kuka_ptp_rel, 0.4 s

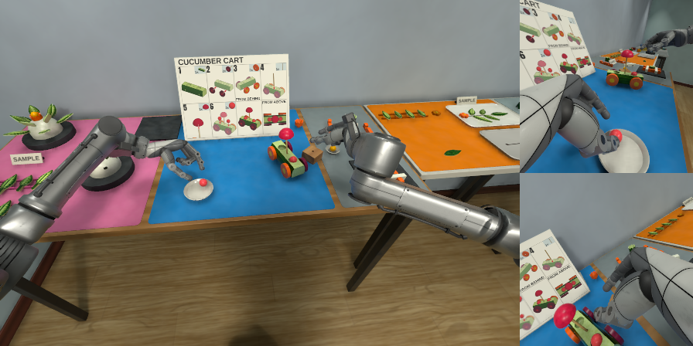R joints 32 59 -45 125 6 -65 139, 678 -231 155, 59 59 -54, 70 -71 0, 17, tips 15 27 135, 17 74 136, 7 47 80, -11 44 71. L joints 43 41 -27 83 106 -68 -9, 664 144 57, -40 -58 -71, -70 70 -17, 19, tips 14 -25 134, 17 -73 136, 7 -47 80, -11 -43 72. Torso joints 677. Base. Camera 137 -8 556, 71 -7 -70, -9 -100 0

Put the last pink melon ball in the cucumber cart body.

R: GRIP(16.7)
L: PTP_REL {A1 -0.32, A2 -0.09, A3 -0.17, A4 0.61, A5 -0.29, A6 0.42, A7 0.31}
L: GRIP(17.0)
L: SET_thumb({thumb_x 0.3, thumb_y -1.2, thumb_z 0.0})
L: SET_index({index_x -0.2, index_y -1.5, index_z 0.0})
L: SET_middle({middle_x 0.0, middle_y 0.5, middle_z 1.0})
L: SET_ring({ring_x 0.0, ring_y 0.5, ring_z 0.6})
